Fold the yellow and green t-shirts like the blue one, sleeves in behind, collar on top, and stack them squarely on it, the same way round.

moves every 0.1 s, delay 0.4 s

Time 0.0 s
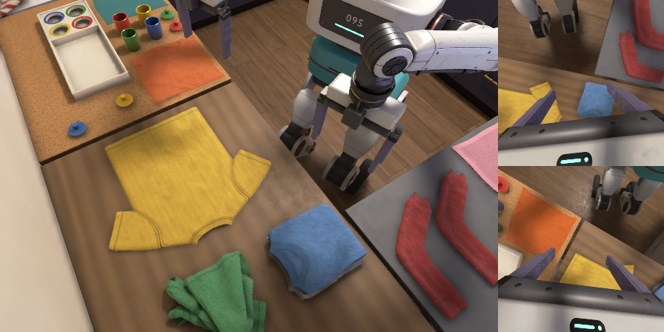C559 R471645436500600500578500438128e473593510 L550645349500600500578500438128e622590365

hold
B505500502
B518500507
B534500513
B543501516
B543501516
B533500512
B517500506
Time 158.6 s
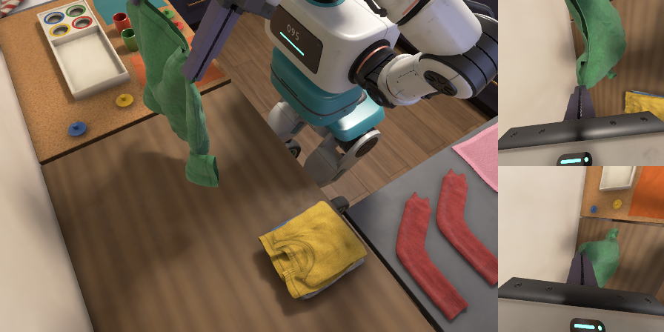C559 R447588395447579468567562541003e470566484 L476588347448579468567562541004e569569335

Re494485504 Le502486493
Re494485504 Le502486493
Re494485503 Le502486494
Re495485503 Le501486494
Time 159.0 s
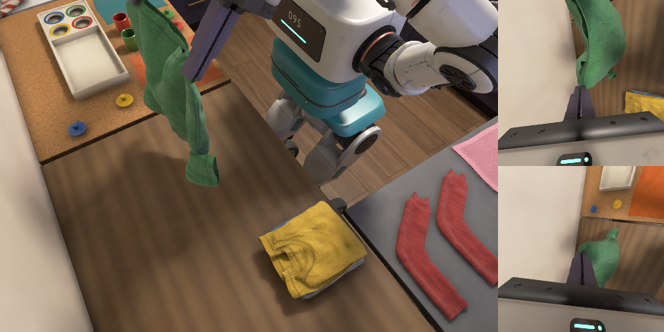C559 R447588395447579468567562541003e467559486 L476588347448579468567562541004e570563332

Re495486502 Le501487495
Re496488502 Le501489496
R500499500e497490501 L500499500e501491497
Re497492501 Le500493497
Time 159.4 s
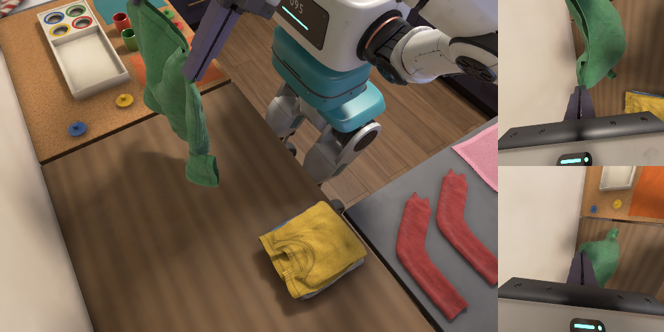C559 R447588395447579468567562541003e464552487 L476588347448579468567562541004e571557329

hold
Re499497501 Le500497499
hold
hold
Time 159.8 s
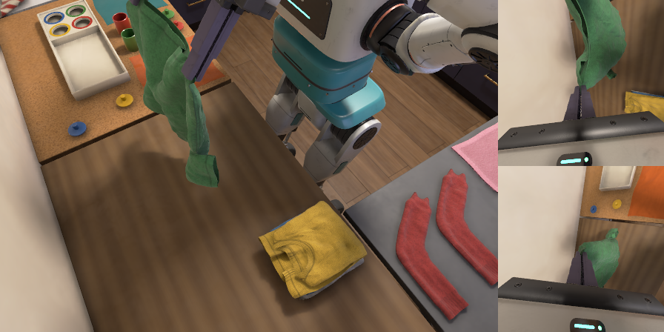C559 R447588395447579468567562541003e462547488 L476588347448579468567562541004e572552327

hold
hold
hold
R504499501501502499500 L499499497500503499500
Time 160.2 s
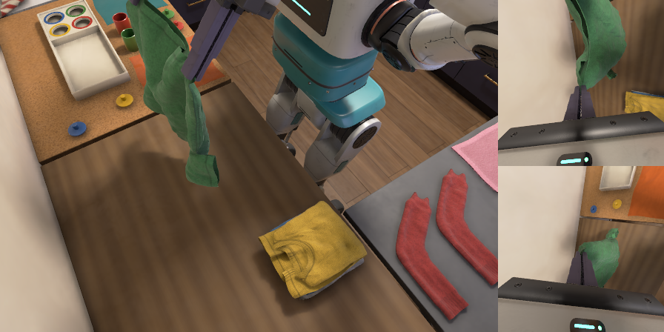C559 R447588395447579468567562541003e462545488 L476588347448579468567562541004e572550327

R508500501502505498500 L499500494501505497500
R513500500502508496500 L498501490502508495500
R516501501503511495500 L497501488502511494500
R518501500504512494500 L497501487501512494500
R519501499503513494500 L497501486500512494500
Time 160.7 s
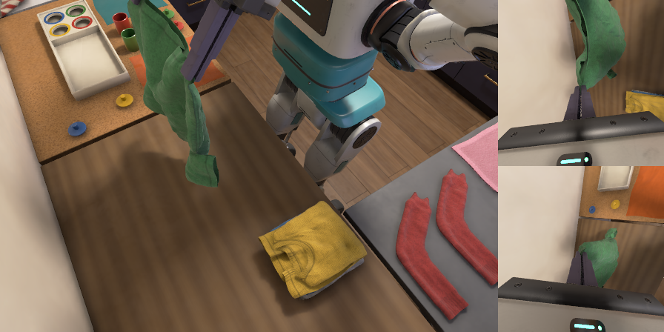C559 R448588396448580470569560540003e462545488 L476588346448580469569561540004e572551326

R519501499502513494500 L497501487500512493500
R519501498501512493500 L497501487500511493500
R520502497500511492500 L497501488499511493500
R520502496499511492500e509496486 L498502488498511492500
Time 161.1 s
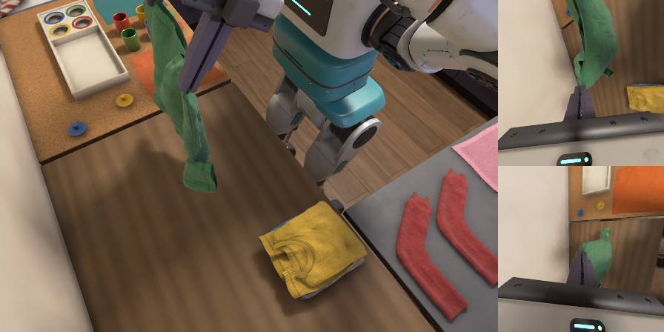C559 R455588395450585482579553530003e466542480 L475588341451585480580553529004e571555323

R521502494499512492500e510497485 L498502489497511492500
R522502493500511491500e509499483 L498502488497511492500
R522502491500511491500 L498502488498510492500
R522502491500511492500 L498503489498510492500
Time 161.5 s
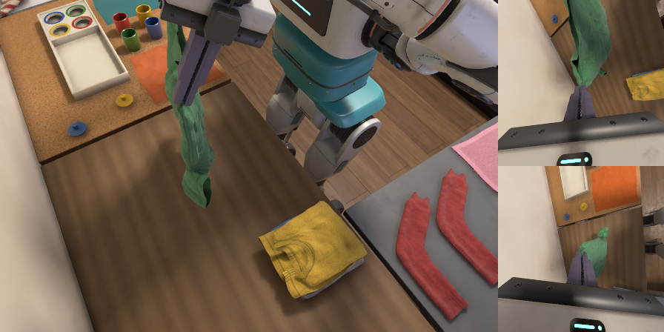C559 R464589394457590492589543515003e471540472 L473589335458590487589544514004e568557322

R523503490500511492500 L498502489497510492500
R523503489500512492500 L498502490497511492500
R523503488500512492500 L498503491497511492500
R523502487500512492500 L498503491496511493500
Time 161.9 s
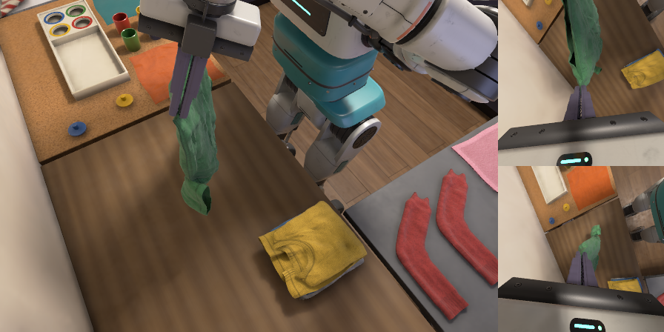C559 R473590391468595498595532499003e475539465 L473590330468594491595532498004e562557323

R523502487499512493500e511502484 L499502492495511494500
R522502486498512493500e510502487 L499502493495511494500
R521502486498511492500e507503488 L499502493495511493500
R521503486497511492500 L498502493495510493500
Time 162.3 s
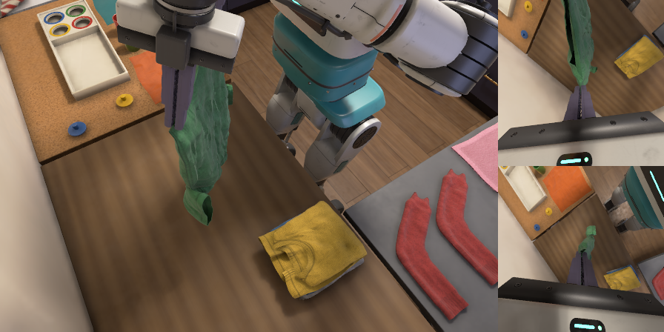C559 R483591386480598503596520481003e479540456 L472591326478597491596520480003e555557325

R520503486496511492500 L498502494494510493500
R520502486496510492500 L499502495494510493500
R520502485496510491500 L498502496494510493500
R519502484495511492500 L498502496494510493500e491493512
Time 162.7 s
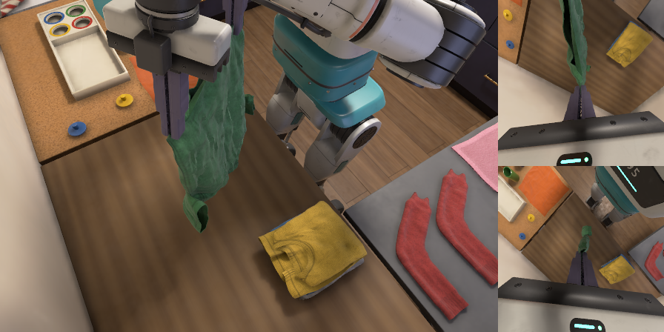C559 R493592380492600504593509464003e483542449 L471592323486598487593508463003e550557328

R518502484495511493500 L499502496494510493500e494491512
R519501484494511493500e494506496 L500501498494510494500e495494509
R519502483494512493500e491509495 L500502499494511494500
R517502482494512494500e494508495 L500502499494511494500
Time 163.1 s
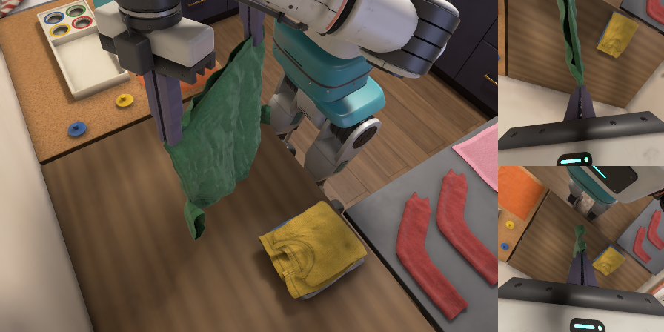C559 R502593373505600498586495449003e483544446 L470593320494598481586495449003e544557331

R517501482494512495500 L500502501494511495500
R517501482494512495500 L500501501494511496500
R517501482494511494500 L500500500493511497500
R516502482494511494500 L499501500493511497500
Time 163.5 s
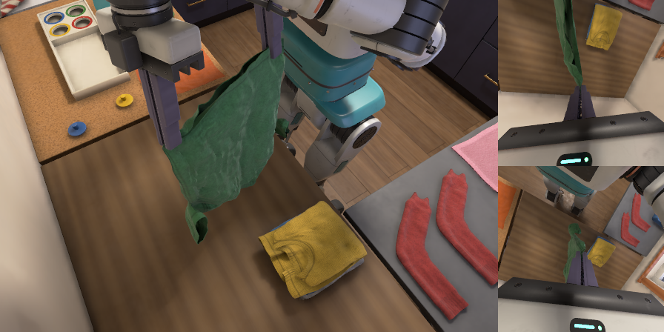C559 R510594366514598488574482436003e482546444 L470594319500596472576482437003e541554335

R513502484495510496500e497504496 L499502501494510497500
R510500486495508497500 L500501501495508498500
R508500490496506497500 L500500500496506499500
R505500494497504498500 L500500500497504499500
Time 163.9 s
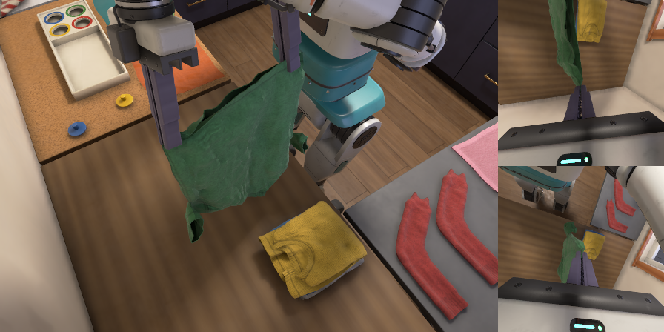C559 R518594358518596477560471426003e482547443 L470594320500593462563471428003e541553336

R502500497
R500500499500501500500
hold
R500500500500500500500
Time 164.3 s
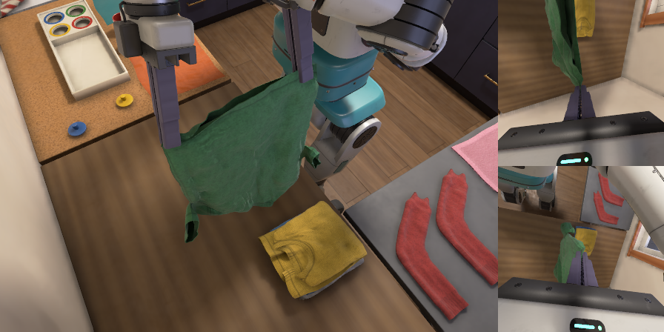C559 R522595353520593469550463421003e481548442 L470595320498590456553463424003e543552336

hold
hold
hold
hold
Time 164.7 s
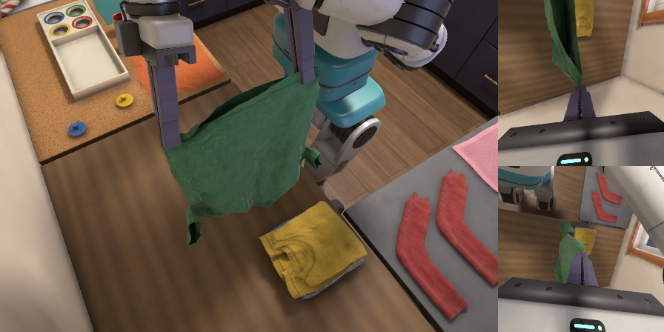C559 R522595352519593468548463421003e482548442 L470595320498589455553463424003e543552336

hold
hold
hold
hold
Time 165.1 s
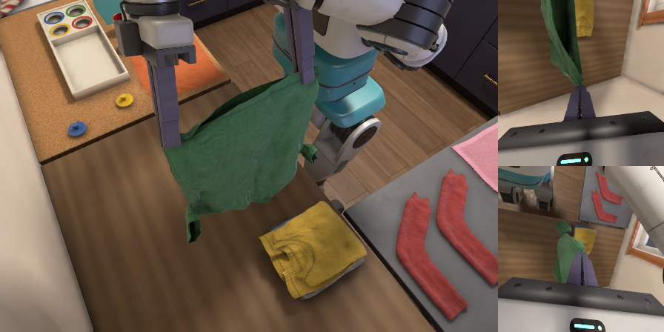C559 R522595352520593468549463421003e481548442 L470595320498589455553463424003e543552336

hold
hold
hold
hold
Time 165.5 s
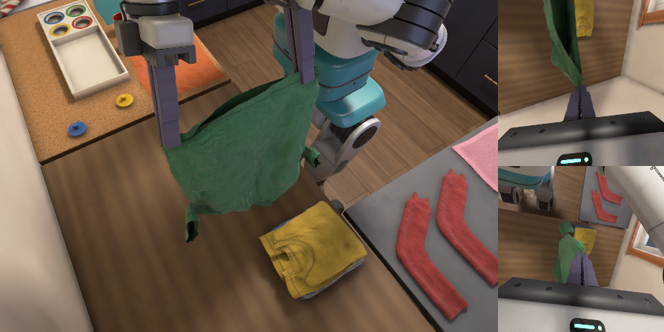C559 R522595352520593468549463421003e481548442 L470595320498589455553463424003e543552336

hold
hold
hold
hold
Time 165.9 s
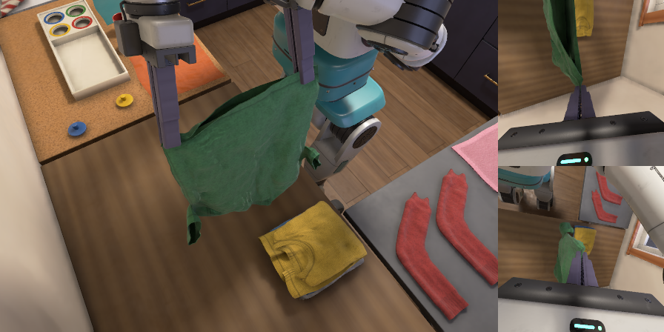C559 R522595352520593468549463421003e481548442 L470595320498589455553463424003e543552336

hold
hold
hold
hold
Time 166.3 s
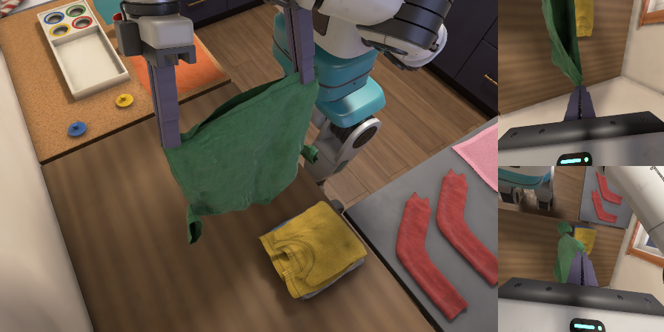C559 R522595352520593468549463421003e481548442 L470595320498589455553463424003e543552336

hold
hold
hold
hold
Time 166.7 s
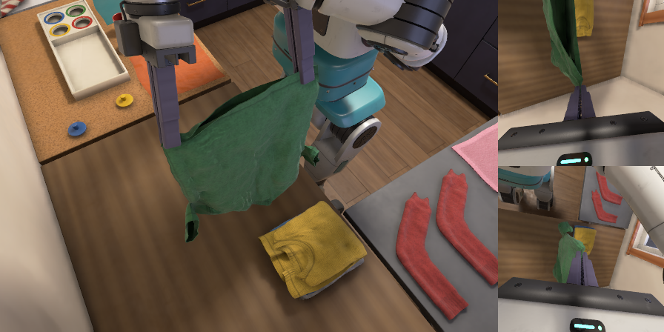C559 R522595352520593468549463421003e481548442 L470595320498589455553463424003e543552336

hold
hold
hold
hold
hold
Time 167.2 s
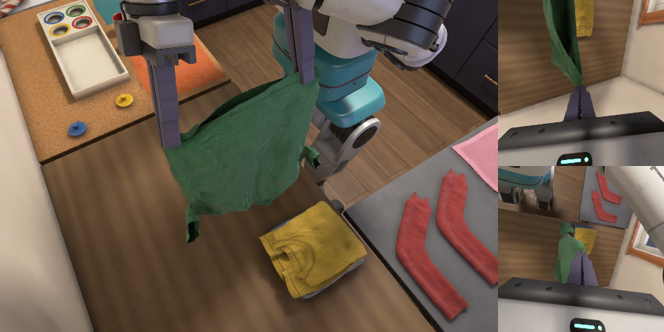C559 R522595352520593468549463421003e481548442 L470595320498589455553463424003e543552336

hold
hold
hold
hold
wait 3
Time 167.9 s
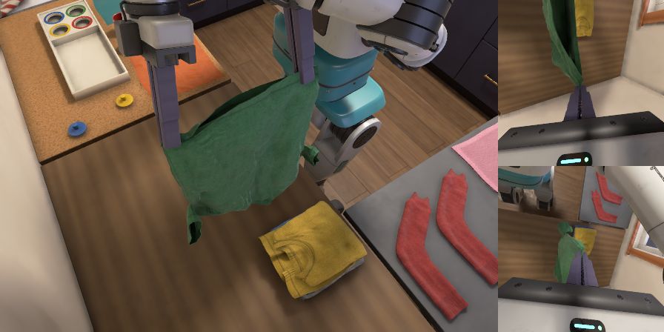C559 R522595352520593468549463421003e481548442 L470595320498589455553463424003e543552336

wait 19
R498504504 L498505504
R496510509501500500500 L496511509501500501500
R492516516502500501500 L492517516502501501500
R490521520502500501500 L489520521502501501500
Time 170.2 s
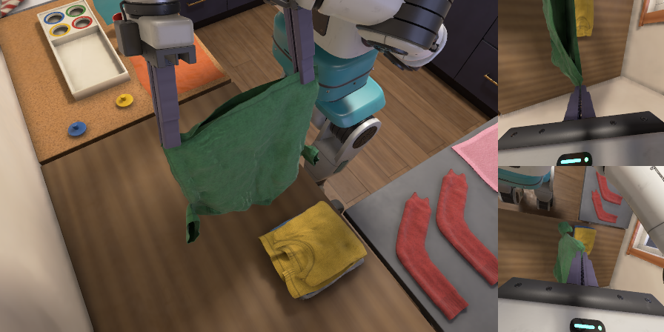C559 R522595352520593468549463421003e481548442 L470595320498589455553463424003e543552336

R487521523503500502500 L487520524503501501500
R485518525503500502500e487499517 L485519525503501502500
R485517526504500502500e487498519 L485518525503500502500
R485516526504500502500e487500518 L484516526504500502500
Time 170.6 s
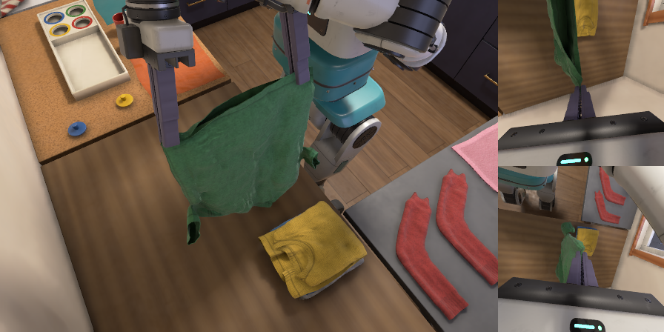C559 R520599356519593469549464421003e478548445 L468599324497590457553465423003e542553336

R484517526504500502500e487501517 L484517526504501502500
R485519525504500502500 L485519524503501502500
R486520523503500502500 L486520523503501502500
R486521523503500502500 L486521523504501502500e489506507
